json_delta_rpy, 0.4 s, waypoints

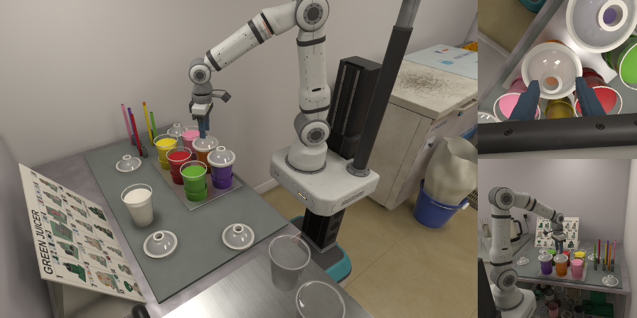R 410 -190 200, 0 0 -100, 66 75 0, 46. Base. Camera 803 656 757, -43 -68 -59, -84 54 1

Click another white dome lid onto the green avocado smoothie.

{"arm": {"position": {"x": 45.7, "y": 143.5, "z": -12.6}, "rotation": {"roll": 0.1, "pitch": 0.0, "yaw": 5.2}}}
